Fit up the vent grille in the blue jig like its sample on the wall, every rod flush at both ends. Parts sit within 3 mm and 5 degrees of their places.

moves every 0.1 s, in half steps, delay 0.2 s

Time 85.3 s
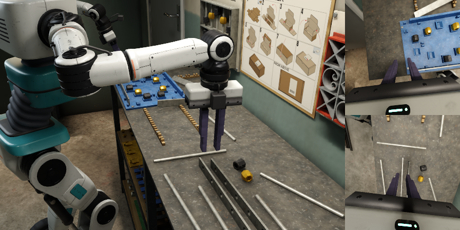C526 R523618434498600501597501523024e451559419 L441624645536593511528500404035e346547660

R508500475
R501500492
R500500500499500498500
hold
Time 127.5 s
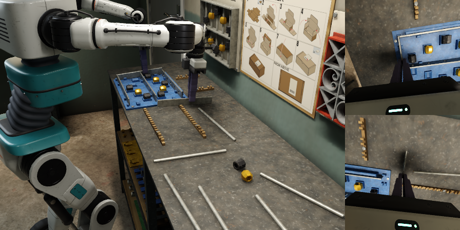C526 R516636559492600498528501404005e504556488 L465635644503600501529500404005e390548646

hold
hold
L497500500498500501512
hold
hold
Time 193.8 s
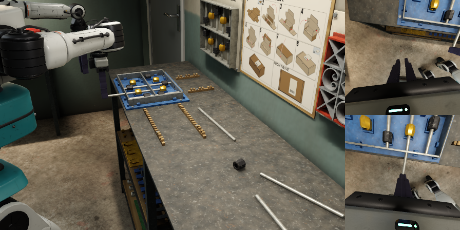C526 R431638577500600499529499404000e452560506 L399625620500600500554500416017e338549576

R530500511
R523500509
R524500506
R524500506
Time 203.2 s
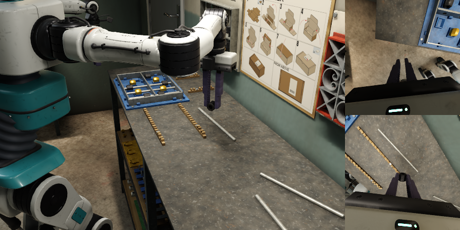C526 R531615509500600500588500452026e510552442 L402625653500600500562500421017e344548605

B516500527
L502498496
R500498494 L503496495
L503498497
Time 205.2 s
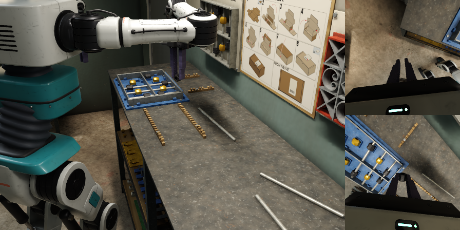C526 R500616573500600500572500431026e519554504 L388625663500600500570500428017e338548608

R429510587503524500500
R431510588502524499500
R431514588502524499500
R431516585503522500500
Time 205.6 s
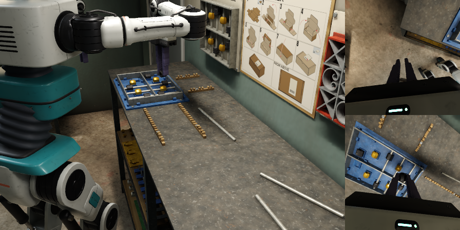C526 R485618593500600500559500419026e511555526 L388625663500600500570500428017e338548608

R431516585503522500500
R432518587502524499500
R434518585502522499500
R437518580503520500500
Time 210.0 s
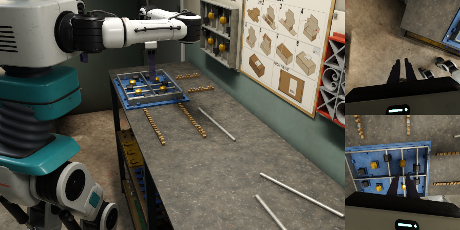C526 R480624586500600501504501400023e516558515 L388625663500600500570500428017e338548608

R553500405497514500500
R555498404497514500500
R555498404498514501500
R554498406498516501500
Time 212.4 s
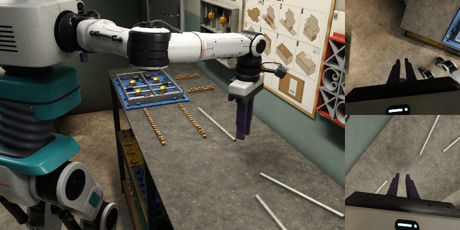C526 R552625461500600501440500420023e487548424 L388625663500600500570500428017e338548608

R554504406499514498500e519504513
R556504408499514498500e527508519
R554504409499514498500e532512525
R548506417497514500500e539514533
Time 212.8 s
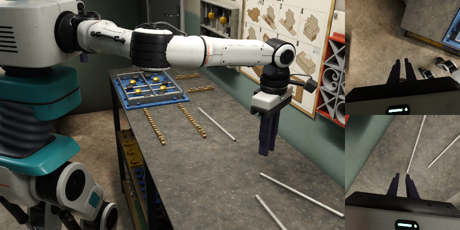C526 R563626441500600501431500427023e491550426 L388625663500600500570500428017e338548608

R533516443497510500500
R521526472
R509520489
R503508497
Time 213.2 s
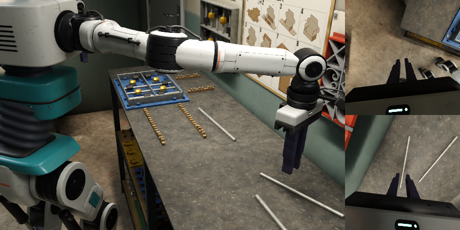C526 R572629425499600501425500434023e498553433 L388625663500600500570500428017e338548608

hold
hold
R499516498499502498500
R496532498
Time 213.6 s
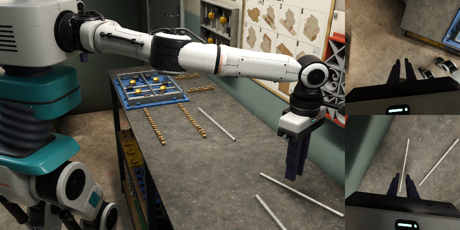C526 R572630425500600500425500433023e499553433 L388625663500600500570500428017e338548608

R497540500
R500542500
R501536502
R501526502
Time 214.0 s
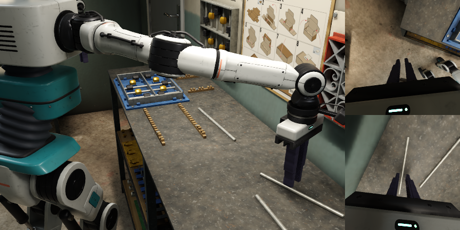C526 R572637425500600500425500434023e499556433 L388625663500600500570500428017e338548608

R500512500
hold
R499502498500500500478
hold
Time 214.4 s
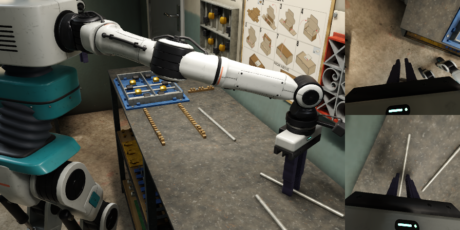C526 R572642425500600500425500434022e499557434 L388625663500600500570500428017e338548608

hold
hold
hold
hold
hold
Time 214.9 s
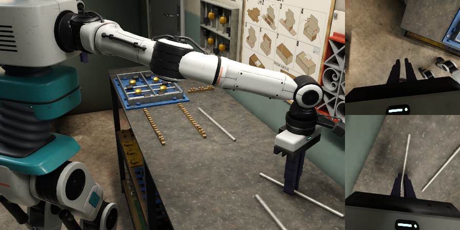C526 R572642425500600500425500434009e499557434 L388625663500600500570500428017e338548608

hold
R500476500
R498450504
R489428518500498500500e478472477
R477424538500494500500
R461448562501488502500
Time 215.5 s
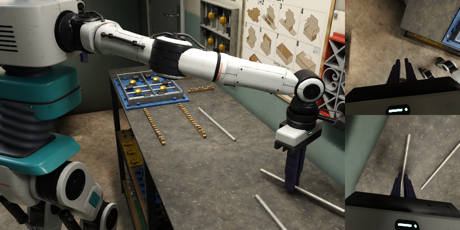C526 R571635425500600500425500434009e496553431 L388625663500600500570500428017e338548608

R448480584501484502500
R441494595501484502500e465490475
R440496596503484500500e473494481
R440498596503484500500e481496487
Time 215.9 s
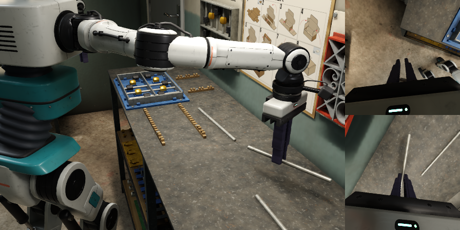C526 R562626440501600499431500427009e488548424 L388625663500600500570500428017e338548608

R443498596501484502500e489494493
R443498596501484502500e500498500
R441498597501484502500e505500503
R441496597501484502500e511500507
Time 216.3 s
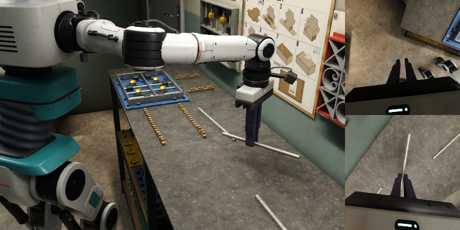C526 R549625461501600499441500419009e485547422 L388625663500600500570500428017e338548608

R440498596501484502500e519500513
R437498593501484502500e523498517
R436498591501484502500e529500522
R435496590501484502500e532508522
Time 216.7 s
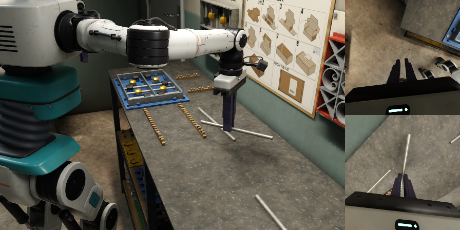C526 R536624481501600499451500413009e489546425 L388625663500600500570500428017e338549608

R433498588501484502500
R429500587501484502500
R428498585501484502500
R427498583501484502500
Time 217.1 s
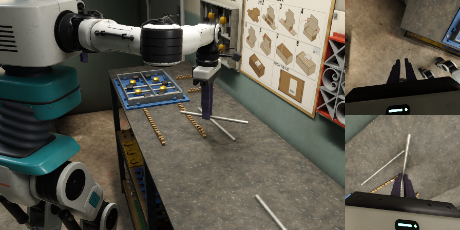C526 R522624501501600500462500408009e498547432 L388625663500600500570500428017e338548608

R425500582501484502500
R425500582500486500500
R423500579500486500500
R420500579501484502500
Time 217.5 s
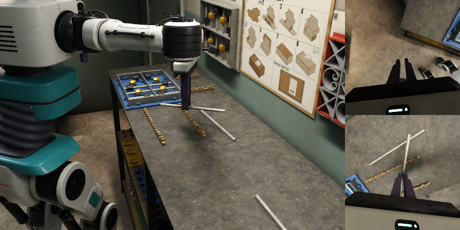C526 R505624519500600500473500404009e510549447 L388625663500600500570500428017e338548608

R420500576501484502500
R419500574500486500500
R419500574500486500500e525520628
R416500574501486502500e514510627
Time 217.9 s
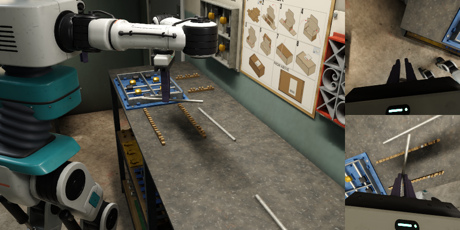C526 R488624536500600500484500401009e519555472 L388625663500600500570500428017e338548608

R415502573501486502500
R412502570501486502500
R412502570501486502500
R411502568503486500500
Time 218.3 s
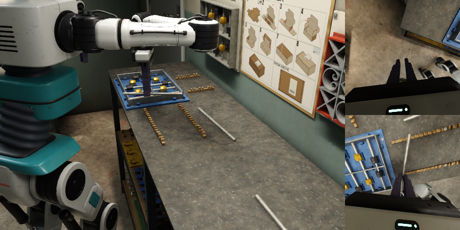C526 R470625552500600499495499400009e520558501 L388625663500600500570500428017e338548608

R412502567502486499500
R412502567500486500500
R411502568501486502500
R411502568501486502500e433502591
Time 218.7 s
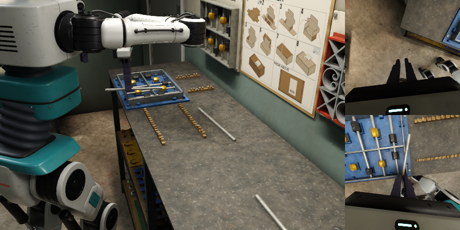C526 R450625567501600499505499400009e510561527 L388625663500600500570500428017e338548608

R411502565501486502500e425498585
R412500567503486500500e424496575
R412502567503486500500
R411502568501486502500
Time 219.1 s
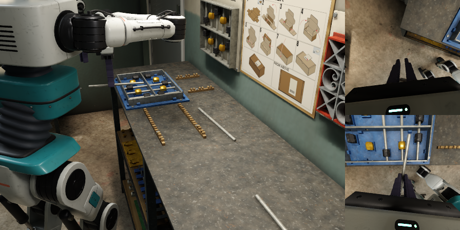C526 R431626581501600499516499401009e493561546 L388625663500600500570500428017e338548608

R412506567501486502500
R424522559503488500500
R440542546503492500500
R468550527
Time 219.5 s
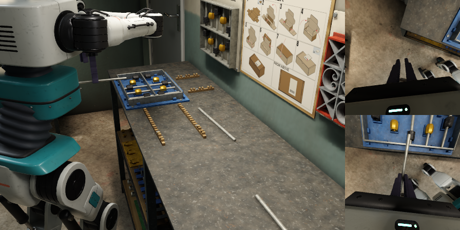C526 R412627596501600499526499403009e473562559 L388625663500600500570500428017e338548608

R492548509501498502500
R501528502
R502510499
hold
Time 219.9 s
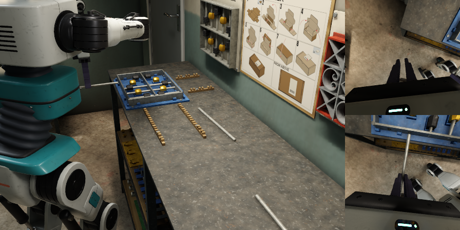C526 R405637601500600500528499404009e468566560 L388625663500600500570500428017e338548608

hold
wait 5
R506496500500500500505
R513494502
R514496504
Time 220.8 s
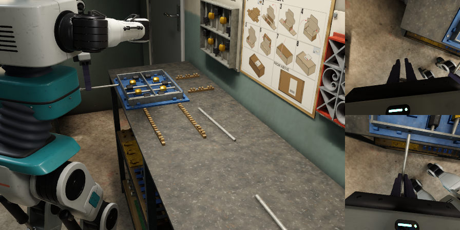C526 R406638600500600500528500404009e469566560 L388625663500600500570500428017e338548608

R513498502
R511500504
R511500504
hold
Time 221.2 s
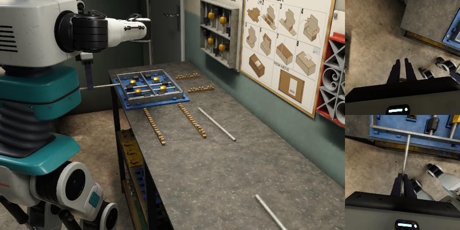C526 R408637601500600500528500404009e471566559 L388625663500600500570500428017e338548608

hold
R500498500
hold
R503500500
R518500506
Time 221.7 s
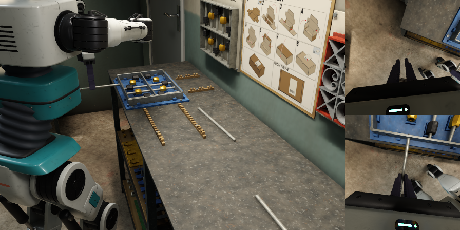C526 R410637602500600500528500404010e471566559 L388625663500600500570500428017e338548608

R536500511
R547498515
R549498514
R549498514
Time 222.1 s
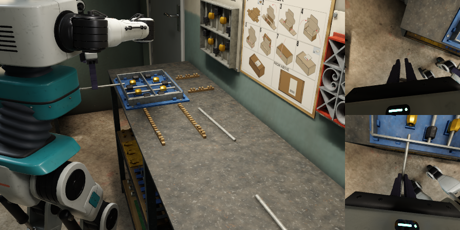C526 R415637603500600500528500404010e475565557 L388625663500600500570500428017e338548608

R549500514
R547500515
R546500514502500499500
R537498510
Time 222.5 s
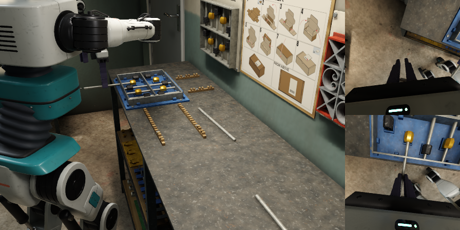C526 R426637606500600500529500404010e480565555 L388625663500600500570500428017e338548608

R529498509
R523498509
R521498506
hold
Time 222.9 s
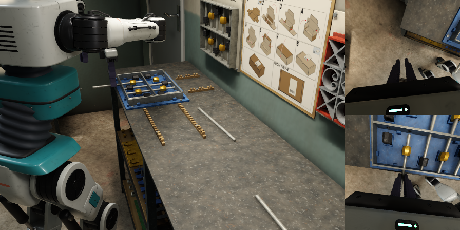C526 R433637609500600500529500404010e484565553 L388625663500600500570500428017e338548608

R504498502
hold
hold
R499500498500500500510
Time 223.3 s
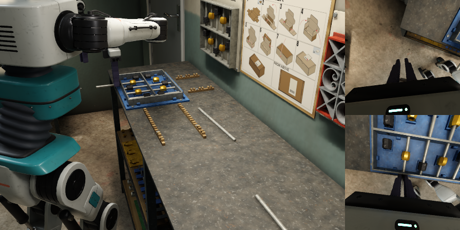C526 R435637609500600500529500404010e484564552 L388625663500600500570500428017e338548608

hold
R500500500
hold
R497498500500500500481
R481486493
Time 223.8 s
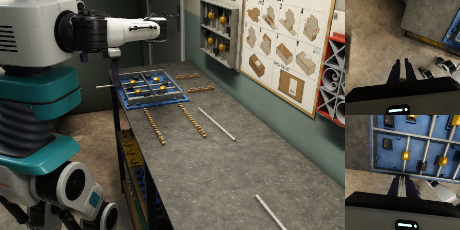C526 R435637609500600500528500404020e484564552 L388625663500600500570500428017e338548608

R460474487
R431478480
R410490474
R403500470
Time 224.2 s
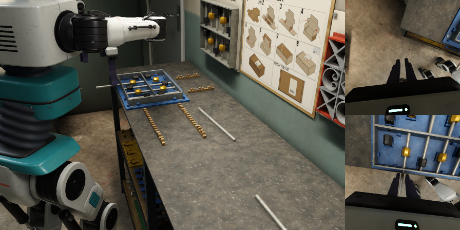C526 R429633607500600501528500404017e481563555 L388625663500600500570500428017e338548608

R411506473
R450518485
R490528498
R525522508
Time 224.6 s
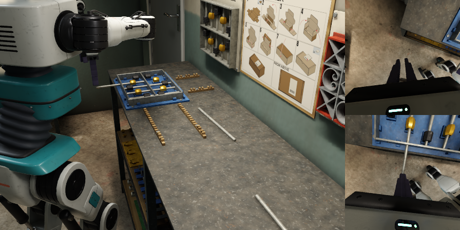C526 R410634602501600500529500404000e471564559 L388625663500600500570500428017e338548608

R544508512
R557500517
R562498521
R564500519
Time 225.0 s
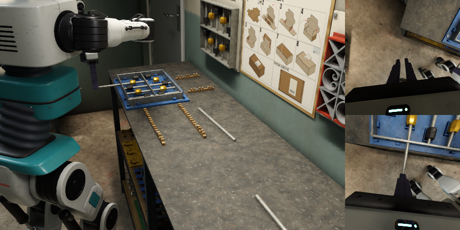C526 R416637603500600500529500404000e476566557 L388625663500600500570500428017e338548608

R557500517
R543500513
R532500510
R525500508
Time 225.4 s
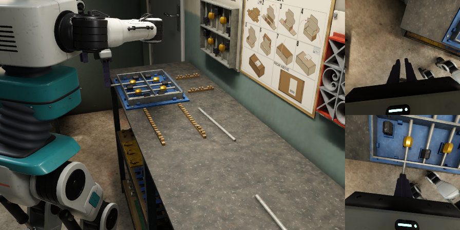C526 R428637607500600500528500404000e482565554 L388625663500600500570500428017e338548608

R524500506
R524500506
R522500507
R512500505
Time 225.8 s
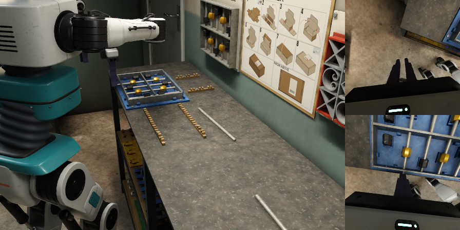C526 R434637609500600500528500404000e484565552 L388625663500600500570500428017e338548608

hold
hold
R496476498
R496452493500500500522
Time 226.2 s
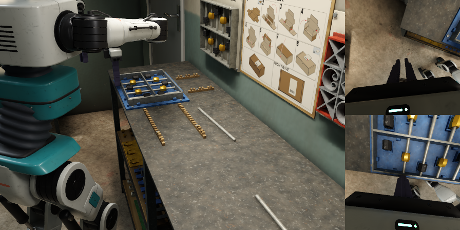C526 R436637610500600500529500404000e484565552 L388625663500600500570500428017e338548608

R516446473500504500500
R541454449500512500500
R562472434500516500500
R574488426498516501500
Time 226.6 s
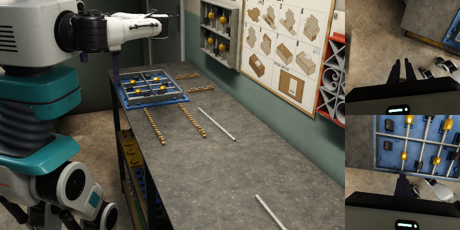C526 R439628606500600501526500403005e491560548 L388625663500600500570500428017e338548608

R579498423498518501500
R579500423497518500500
R580498424497518500500
R580498424497518500500e554488406
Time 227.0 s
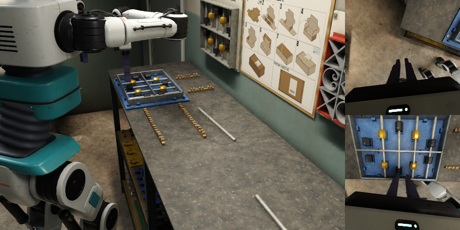C526 R455625590500600501513501401022e507559531 L388625663500600500570500428017e338548608

R581498423497518500500
R580498424500518500500
R580498424500518500500
R580498424497518500500
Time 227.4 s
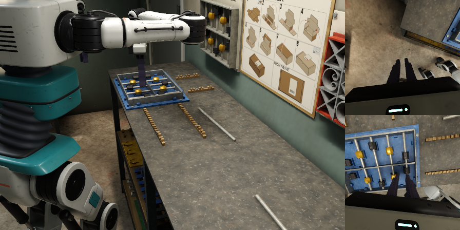C526 R472625573500600501499501400022e518558509 L388625663500600500570500428017e338548608

R579498423497518500500
R577498421497518500500
R576498420499518498500
R574498421499518498500
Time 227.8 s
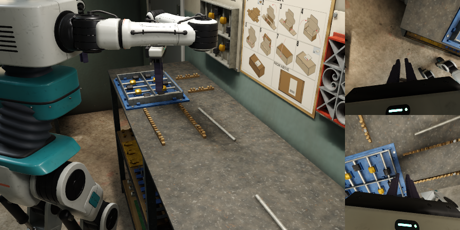C526 R490624556500600501486501401022e521556484 L388625663500600500570500428017e338548608

R572498418500518500500
R571498416500520500500
R568498413499520498500
R565500413497520500500
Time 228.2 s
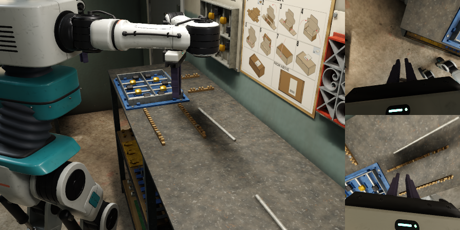C526 R506624538500600501472501404022e516552461 L388625663500600500570500428017e338548608

R563500410497520500500e458492420
R560500407500520500500e452496425
R556500405500520500500
R555500404499520498500
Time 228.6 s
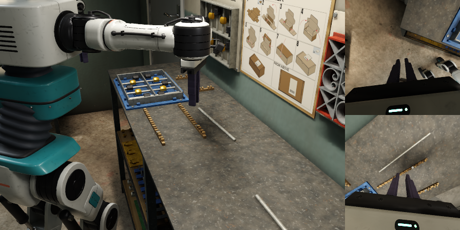C526 R520624519500600500457500410022e506550442 L388625663500600500570500428017e338548608

R550500402499520498500
R548500402499520498500e450498451
R545502399500520500500
R542502398500520500500
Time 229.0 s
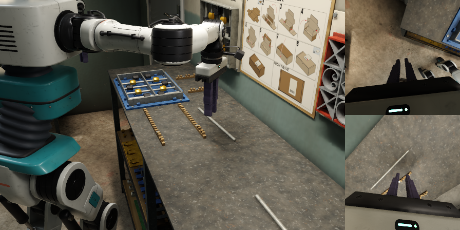C526 R531624497500600501444500417022e495548430 L388625663500600500570500428017e338548608

R538502397499520498500
R532502396497520500500e462500474
R531502395497522500500
R528502394499522498500
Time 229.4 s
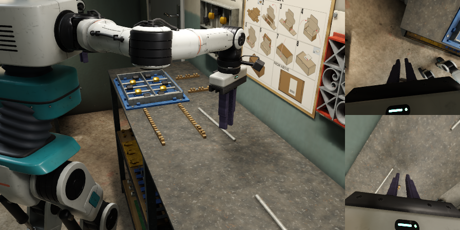C526 R540624475500600501432500427022e485547422 L388625663500600500570500428017e338548608

R524502393500520500500
R521504392500520500500e476502487
R521504392499520498500e480510488
R521502392499520498500e485510492
